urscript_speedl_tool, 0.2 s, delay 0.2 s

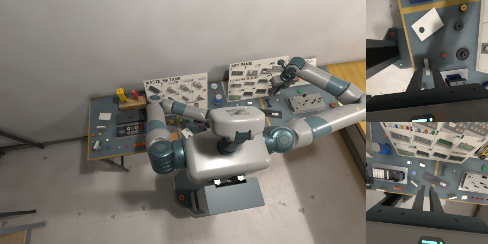R 550 1005 603, 0 100 0, 99 0 16, 16. L 154 1223 425, 0 100 0, -16 0 99, 28. Base. Camera 1265, -1 92 38, 100 1 0

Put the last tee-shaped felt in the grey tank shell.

speedl(in_tool([0.000, 0.000, 0.000, 0.00, 0.00, 0.00]), a=5) # right
rq_move(223) # right
speedl(in_tool([0.002, 0.000, -0.001, 0.01, 0.01, 0.00]), a=5) # left
rq_move(250) # left
set_base([0.000, 0.000, 0.00])
